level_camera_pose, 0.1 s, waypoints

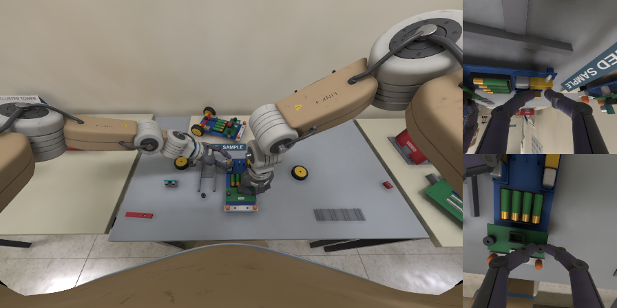R 76 520 208, 0 100 0, 99 0 12, 10, tips 0 -13 146, 0 14 146. L -7 525 345, 69 69 21, -29 -1 96, 13, tips 0 15 146, 0 -15 147. Base. Head 0 54. Camera 1381, 0 81 58, 100 0 0
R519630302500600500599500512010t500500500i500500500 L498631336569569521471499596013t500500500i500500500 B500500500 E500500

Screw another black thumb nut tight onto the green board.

R519630302500600500583500444000t500516493i500477489 L498632336569569521471500596015t500501502 E501500
